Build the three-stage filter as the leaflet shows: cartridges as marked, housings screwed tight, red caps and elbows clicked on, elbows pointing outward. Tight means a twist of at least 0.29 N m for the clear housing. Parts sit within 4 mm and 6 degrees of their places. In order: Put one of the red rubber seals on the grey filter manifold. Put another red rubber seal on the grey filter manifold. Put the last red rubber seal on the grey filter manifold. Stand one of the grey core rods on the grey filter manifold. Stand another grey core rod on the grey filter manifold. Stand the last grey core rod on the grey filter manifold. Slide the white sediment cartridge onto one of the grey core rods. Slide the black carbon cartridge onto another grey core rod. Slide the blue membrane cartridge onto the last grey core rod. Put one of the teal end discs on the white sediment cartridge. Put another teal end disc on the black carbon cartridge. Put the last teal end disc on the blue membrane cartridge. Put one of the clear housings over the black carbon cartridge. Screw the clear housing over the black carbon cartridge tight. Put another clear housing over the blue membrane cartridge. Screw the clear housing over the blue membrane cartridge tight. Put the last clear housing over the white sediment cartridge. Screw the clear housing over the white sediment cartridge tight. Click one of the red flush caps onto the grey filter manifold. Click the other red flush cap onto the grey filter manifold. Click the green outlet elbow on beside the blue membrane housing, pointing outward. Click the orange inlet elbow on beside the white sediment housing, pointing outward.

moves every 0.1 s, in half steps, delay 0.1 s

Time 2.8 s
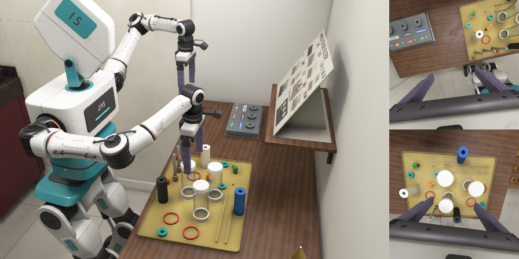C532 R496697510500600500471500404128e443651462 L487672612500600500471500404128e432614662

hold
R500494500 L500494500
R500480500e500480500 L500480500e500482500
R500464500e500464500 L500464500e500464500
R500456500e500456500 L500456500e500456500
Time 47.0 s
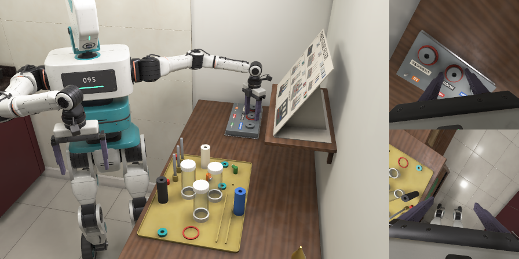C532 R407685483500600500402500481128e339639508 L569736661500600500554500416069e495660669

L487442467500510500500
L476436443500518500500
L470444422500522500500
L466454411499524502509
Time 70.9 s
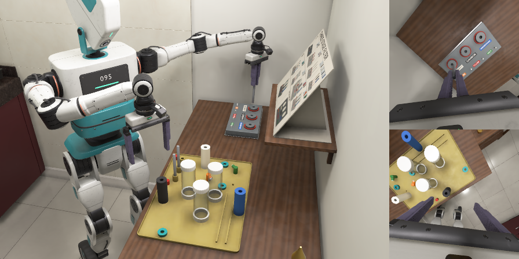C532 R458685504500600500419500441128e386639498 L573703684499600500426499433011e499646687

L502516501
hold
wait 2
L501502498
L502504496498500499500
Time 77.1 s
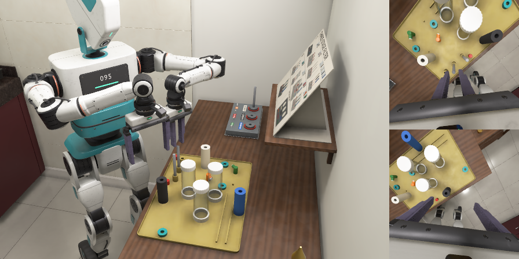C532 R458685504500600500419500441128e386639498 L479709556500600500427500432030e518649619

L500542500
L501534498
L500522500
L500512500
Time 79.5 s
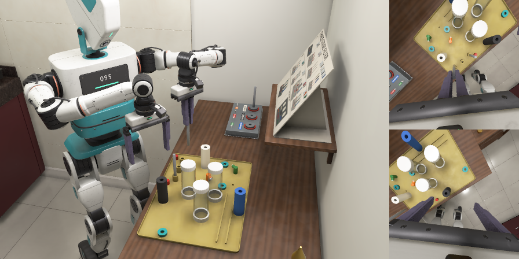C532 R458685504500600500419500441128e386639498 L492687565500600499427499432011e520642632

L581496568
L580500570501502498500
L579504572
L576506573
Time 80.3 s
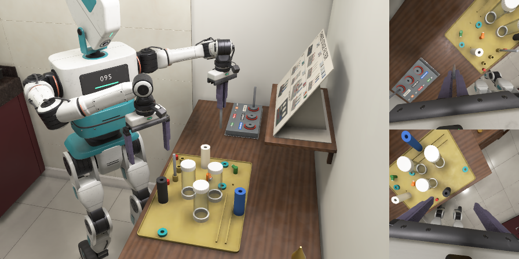C532 R458685504500600500419500441128e386639498 L527687597499600499426499433011e513646666

L568506582
L566506586
L561506586
L560506585
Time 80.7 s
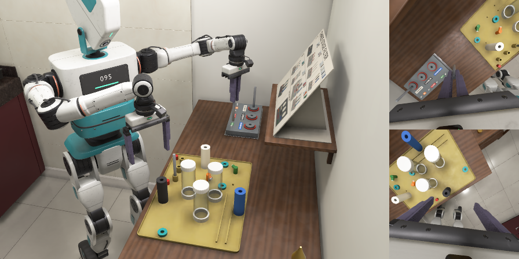C532 R458685504500600500419500441128e386639498 L542688615499600499426499433011e507646677

L558506589
L557508591
Re501500498 L554514592e485506517
L551520590
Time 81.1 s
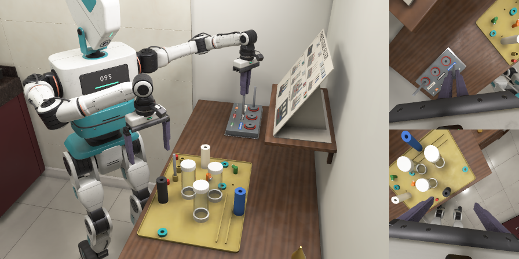C532 R458685504500600500419500441128e386639498 L555689635499600499426499433011e502646683

L547528588
L543538584
L533546566
L522550543
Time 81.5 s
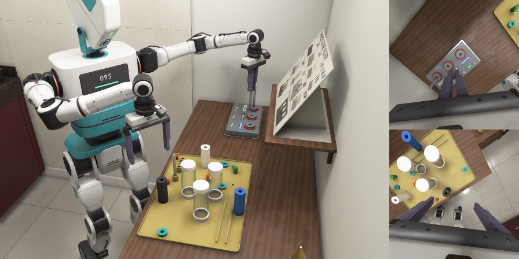C532 R458685504500600500419500441128e386639498 L566696655499600499426499433011e500647686

L512544521
L504532506500502500500
L500518500
hold
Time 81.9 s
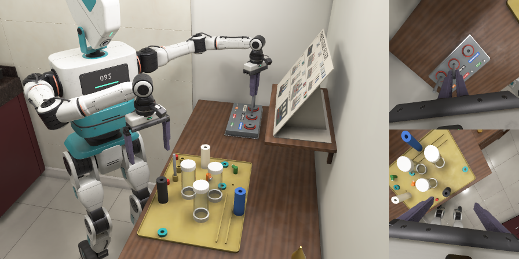C532 R458685504500600500419500441128e386639498 L569705661500600500425499433011e499647687

L500500500
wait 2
L501500498
L501504498
L501508498
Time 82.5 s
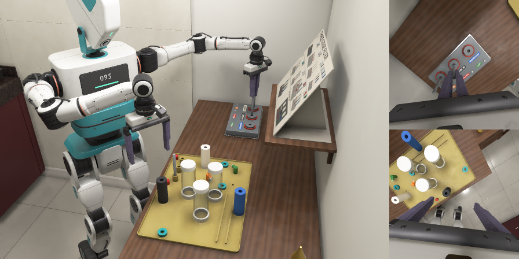C532 R458685504500600500419500441128e386639498 L569706661500600500425499433011e499647687

L501510498
L501510498
L500510500
L500512500
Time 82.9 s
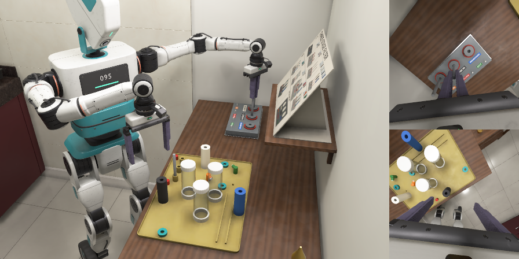C532 R458685504500600500419500441128e386639498 L569708660500600500425500433011e499647687

L500512500
L500508500
L500506500498500499514
L500504500499498497510
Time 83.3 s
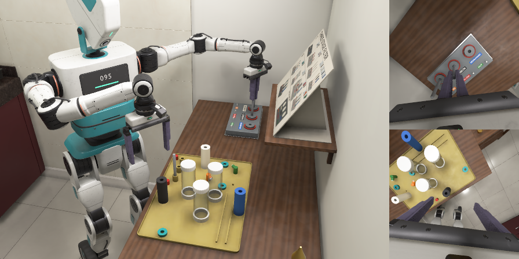C532 R458685504500600500419500441128e386639498 L569710660500600500425500433011e499647687

hold
L500500500500500500500
hold
hold
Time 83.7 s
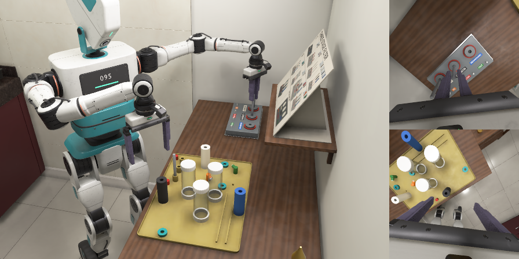C532 R458685504500600500419500441128e386639498 L569711661501600499426500433021e498647688

hold
hold
hold
L500482500
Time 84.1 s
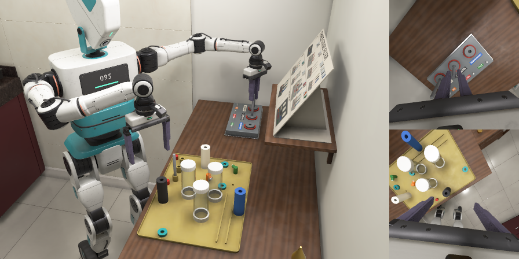C532 R458685504500600500419500441128e386639498 L569711661500600499426500433021e498647688

L498460499
L493440492
L482432481
L465442462
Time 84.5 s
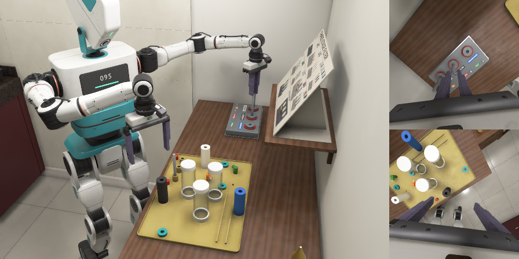C532 R458685504500600500419500441128e386639498 L568701659501600499426500433021e499646687

L447460444502498501509
L435480432501496503500e493508510
L430496428499496502500
L430508428
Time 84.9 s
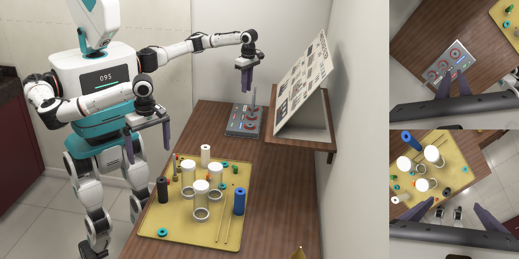C532 R458685504500600500419500441128e386640498 L556693646501600500427501432024e497647689

L430514428499498502500
L428518427498496504500
L428518427
L430518428499498502500
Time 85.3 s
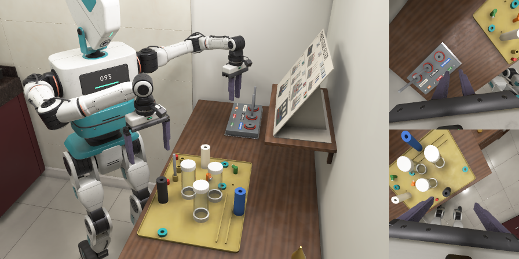C532 R458685504500600500419500441128e387640498 L540696631501600500428501430030e496647690

L429518425499496502500
L429518425
L430516428499498502500
L432516429499498502500
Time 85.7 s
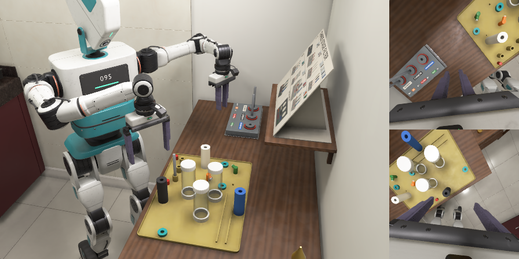C532 R458685504500600500419500441128e387640498 L525700615501600500430501429030e500646686

L435516432498498504500
L444514441498498504500
L454510452499498502500
L468506465
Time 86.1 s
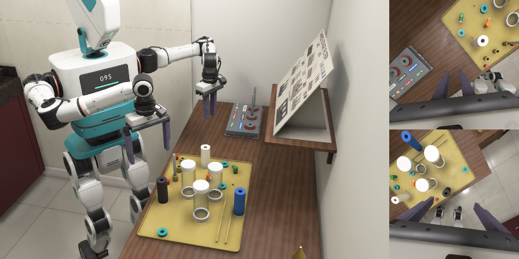C532 R458685504500600500419500441128e387640498 L510703600500600501431500427030e509647674

L477504478
L489502490
L497502496
hold
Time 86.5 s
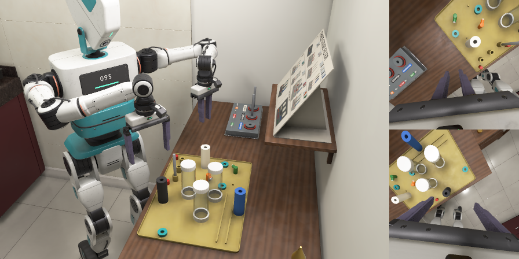C532 R458685504500600500419500441128e387640498 L507704597500600500431500427030e511647671

hold
B500500499
B500500491
B500500478
R499500497 B500500462
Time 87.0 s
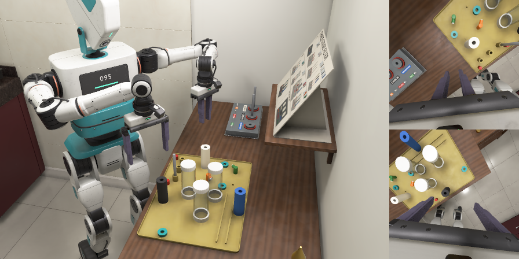C532 R456685503500600500418500443128e385640498 L507704594500600500430500429030e511647669

R497500496 L499498497 B500500449
B500500439
L499500497 B500500434
B500500432
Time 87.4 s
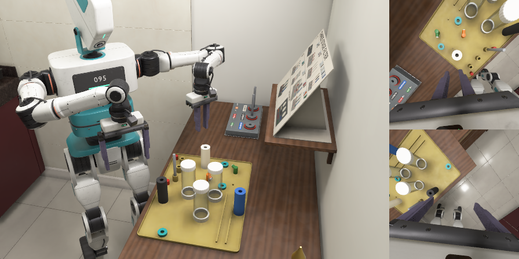C532 R434685491500600500409500459128e363640500 L502704571500600500418500443030e521647643

B500500434
B500500439
B500500449
B500500461
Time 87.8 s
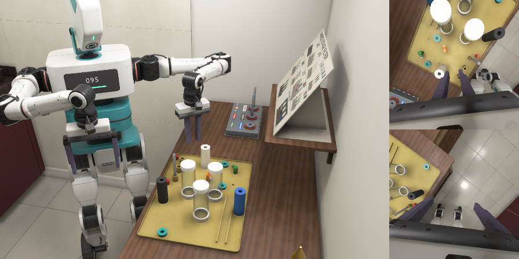C532 R414685484500600500403500475128e347640505 L493704552500600500409500458030e525647622

L501500503 B500500476
R502500501
R504500502 L503500504
hold
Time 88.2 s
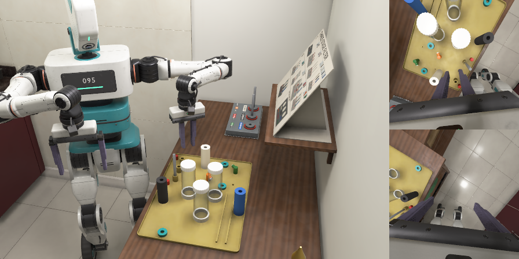C532 R406685483500600500402500481128e338640508 L490704546500600500407500464030e525647611

L500500500
hold
hold
hold
L486494496
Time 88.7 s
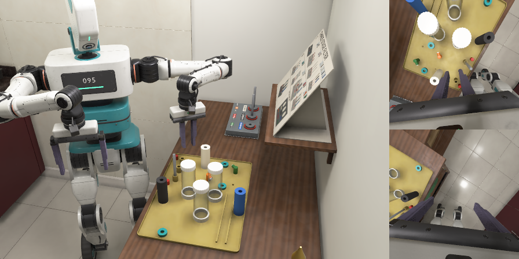C532 R407685483500600500402500481128e339640508 L490704546500600500407500464030e525647612

L469490490
L453488483500498500500
L444492478
L451506482500498500500
